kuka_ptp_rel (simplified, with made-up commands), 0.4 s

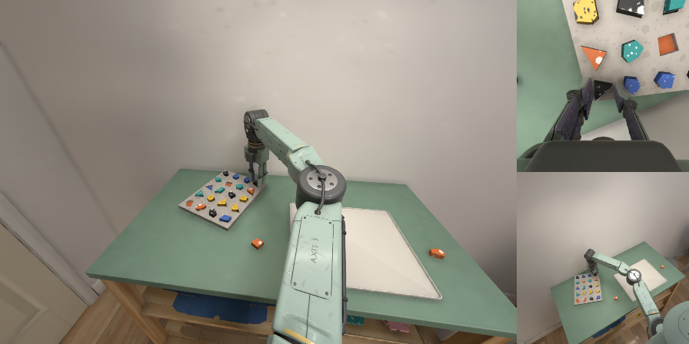R joints 19 102 -90 53 -80 98 65, 883 89 46, 0 0 -100, 52 85 0, 37. Torso joints 582. Base. Camera 245 10 492, 84 10 -54, 11 -99 0

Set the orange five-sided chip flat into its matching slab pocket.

PTP_REL {A1 7.49, A2 1.45, A3 1.72, A4 7.92, A5 1.39, A6 0.71, A7 0.35}
GRIP(45.7)
